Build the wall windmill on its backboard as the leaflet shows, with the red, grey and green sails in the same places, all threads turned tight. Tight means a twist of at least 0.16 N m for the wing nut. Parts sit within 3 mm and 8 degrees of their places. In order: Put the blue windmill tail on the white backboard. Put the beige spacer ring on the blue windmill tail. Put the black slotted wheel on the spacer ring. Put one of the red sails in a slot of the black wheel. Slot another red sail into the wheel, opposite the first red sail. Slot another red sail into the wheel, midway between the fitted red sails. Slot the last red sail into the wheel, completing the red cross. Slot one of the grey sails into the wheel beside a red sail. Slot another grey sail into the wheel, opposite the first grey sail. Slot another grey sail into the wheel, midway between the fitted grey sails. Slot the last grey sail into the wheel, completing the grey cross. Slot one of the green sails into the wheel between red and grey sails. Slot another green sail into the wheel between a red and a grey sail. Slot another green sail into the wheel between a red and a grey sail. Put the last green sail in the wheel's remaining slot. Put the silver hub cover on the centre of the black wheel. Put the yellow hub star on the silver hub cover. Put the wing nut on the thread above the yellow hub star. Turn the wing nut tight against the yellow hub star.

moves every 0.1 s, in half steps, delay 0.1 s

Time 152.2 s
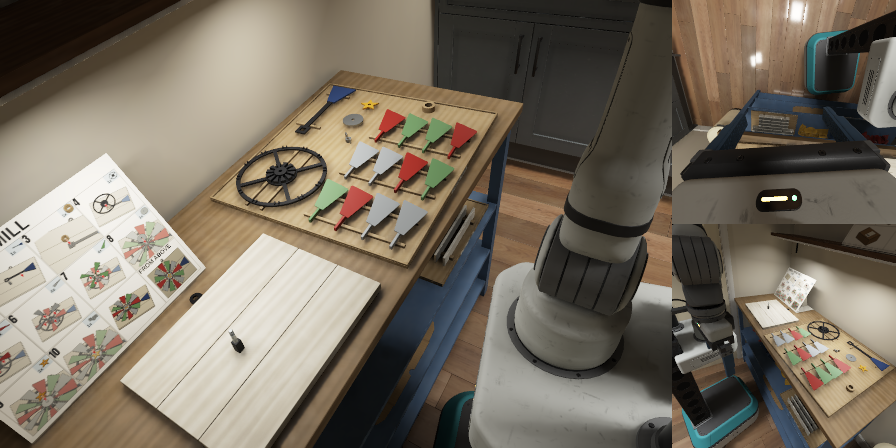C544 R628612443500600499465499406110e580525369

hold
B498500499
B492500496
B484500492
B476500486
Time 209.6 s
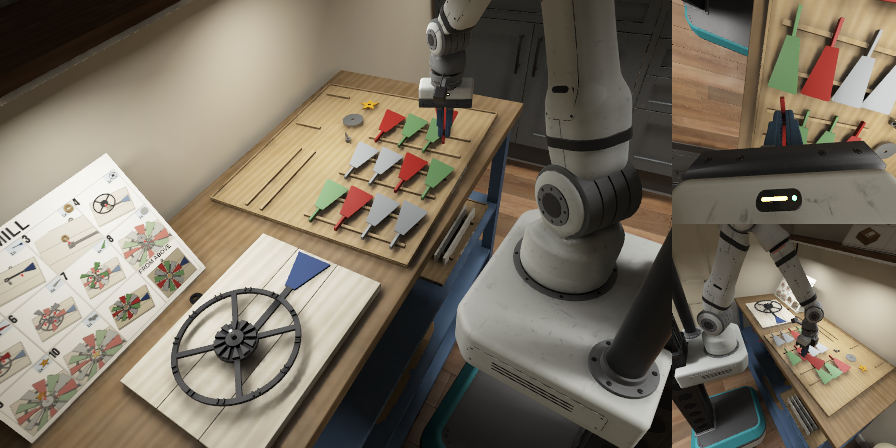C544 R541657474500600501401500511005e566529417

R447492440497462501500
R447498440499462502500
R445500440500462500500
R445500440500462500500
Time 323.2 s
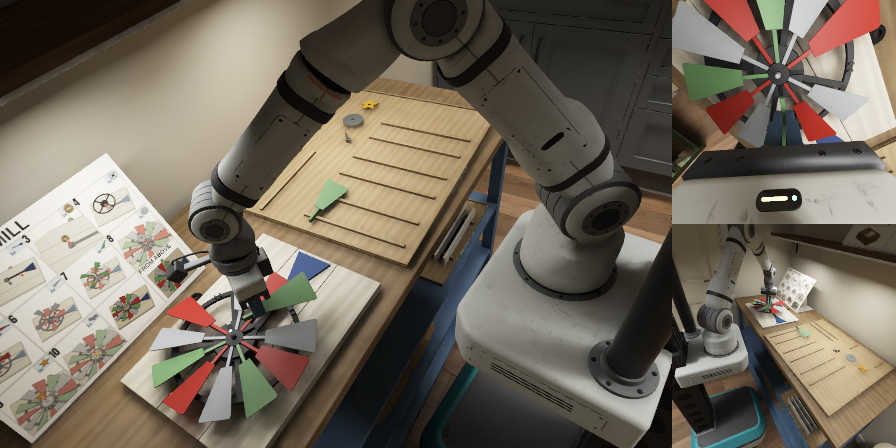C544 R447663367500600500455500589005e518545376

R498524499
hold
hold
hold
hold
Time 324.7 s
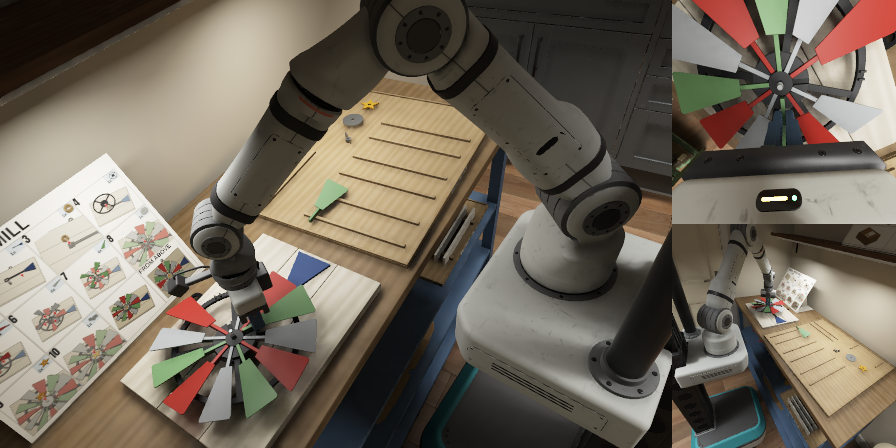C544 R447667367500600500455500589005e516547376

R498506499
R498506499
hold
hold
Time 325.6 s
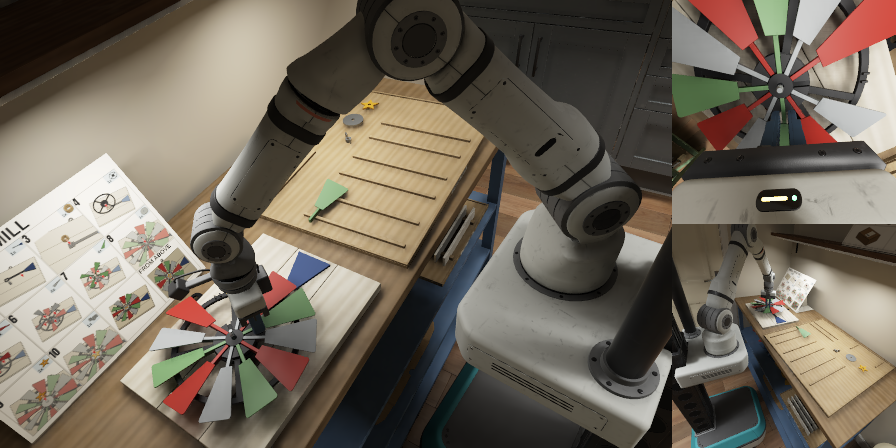C544 R446668367500600500455500589015e515547376

hold
hold
hold
hold
R500480500
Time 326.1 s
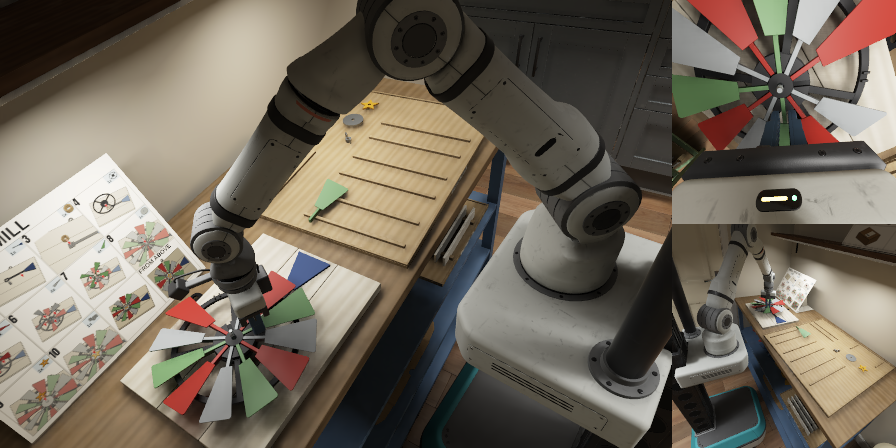C544 R446668367500600500455500589012e515548376

R502462505500498500500
R509448527500492500500
R516448550500484500514
R523462576501480498500
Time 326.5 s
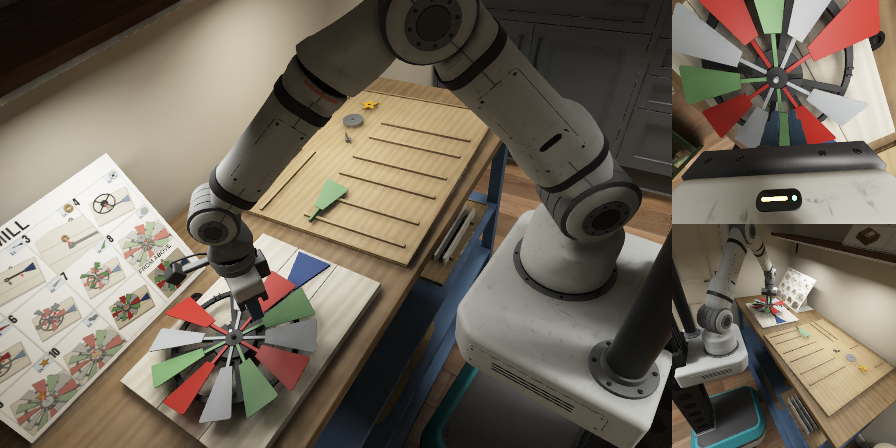C544 R449658374500600500448500585013e521543379

R527478594503478499500
R528490601502478501500
R530496602500478500500
R530500602500478500500
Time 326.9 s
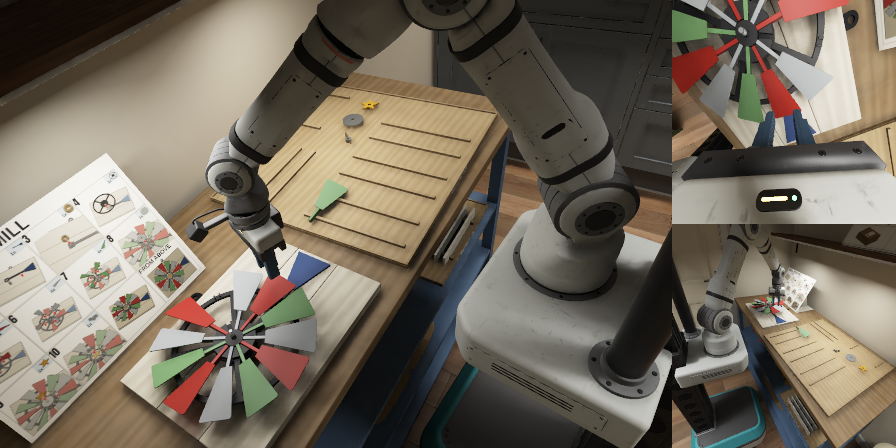C544 R454656393500600500436500577026e526539388

R530500602500478500500
R530498602502476501500
R530500602503476499500
R528502601503478499500
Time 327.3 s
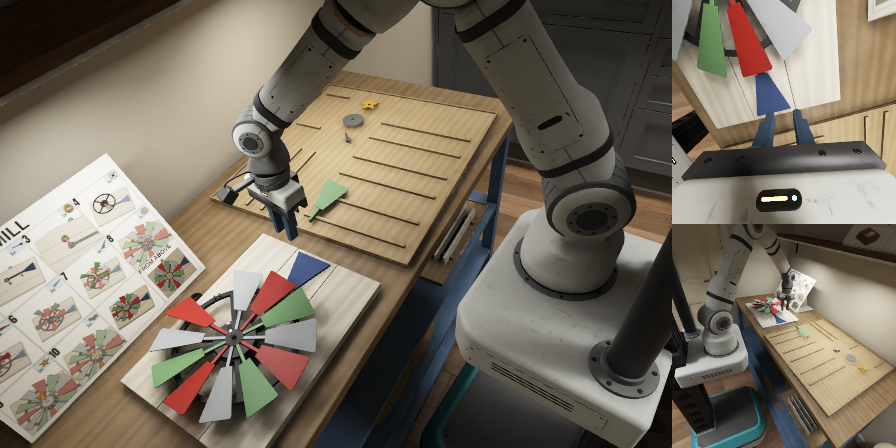C544 R461656414500600500424500565026e530537397

R528506601500478500500
R531514600500478500500
R529528595503480499500
R520546577503488499500
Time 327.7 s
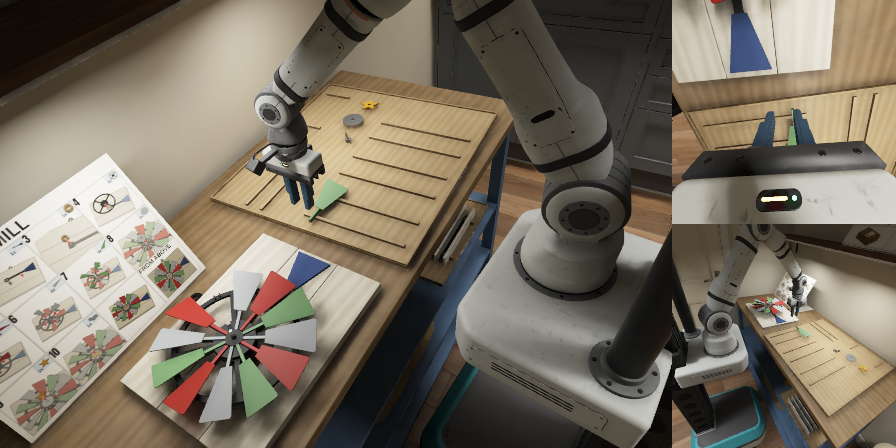C544 R467659435500600500414500552026e530539407

R516558554
R508556529
R504542511
R502522501
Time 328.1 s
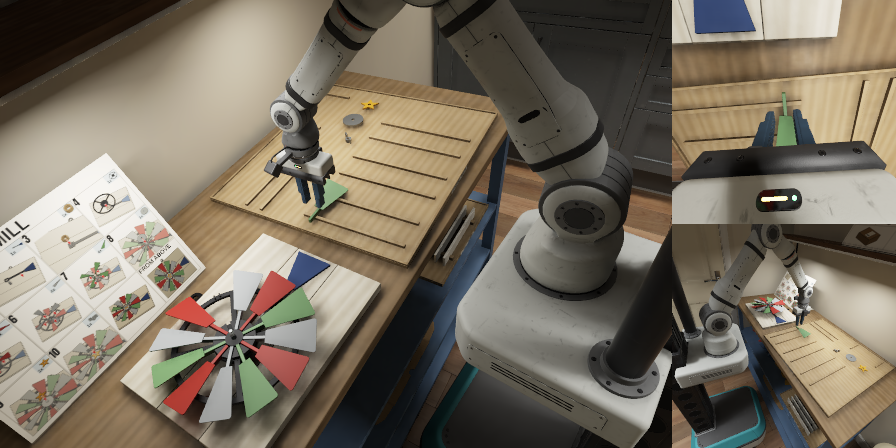C544 R469671443500600500413500550026e525544413

R500506500
hold
hold
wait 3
R499512502
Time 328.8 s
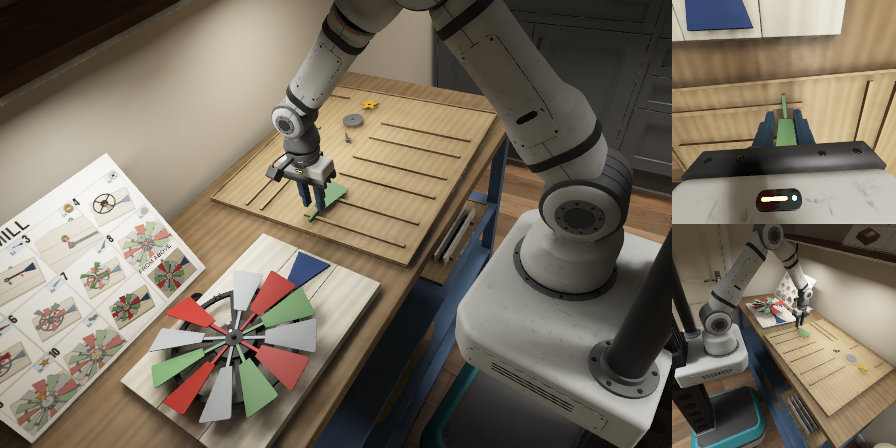C544 R469671443500600500414500550026e525545413

R501522503
R501524503500502500500
R499520502
R500512500
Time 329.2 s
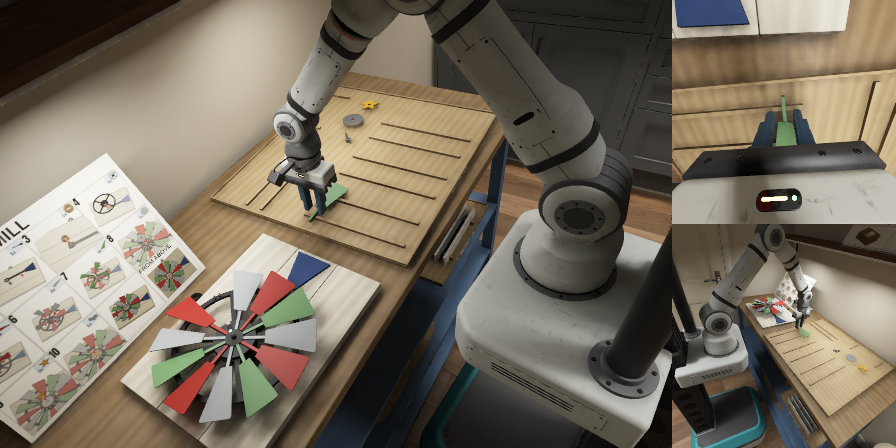C544 R469676444500600500414500551026e523547415

hold
hold
R500498500500500500474
hold
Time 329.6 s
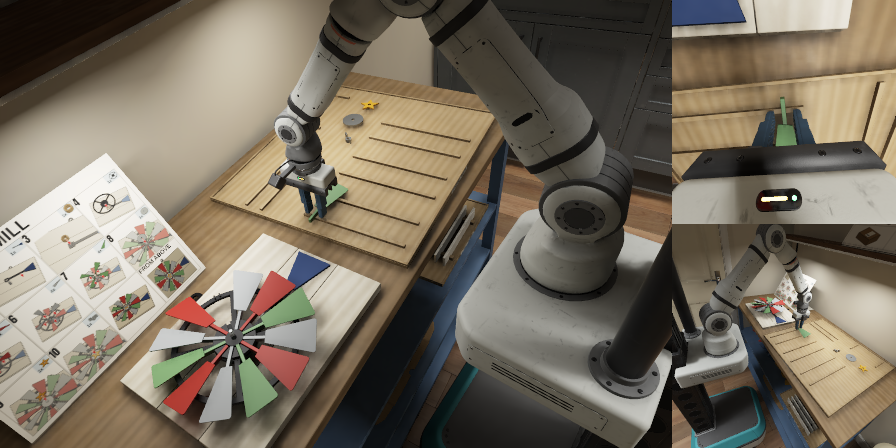C544 R469676444500600500414500551026e522547415

R500500500
hold
hold
hold
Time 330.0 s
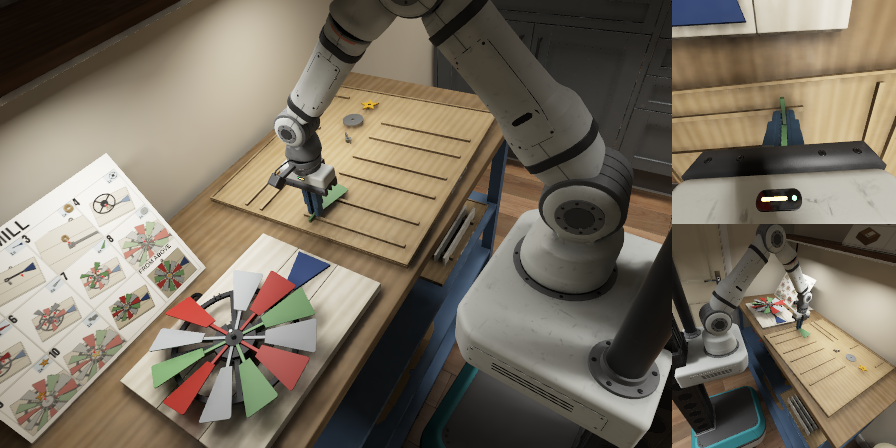C544 R469676444500600500414500551005e522547415

hold
hold
R500480500
R499458497500498500500
R495432487500486500500
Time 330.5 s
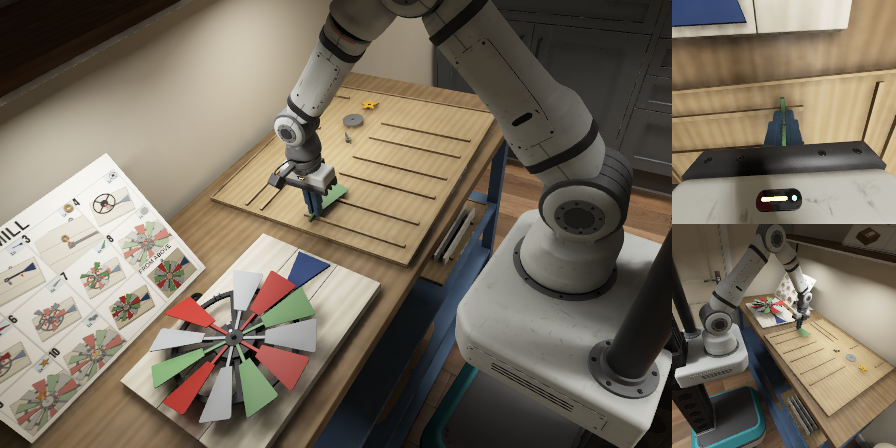C544 R469674444500600500414500551005e524545414

R486420471500472500500
R471428446500466500500
R462448423500464500500
R453470410500462500500
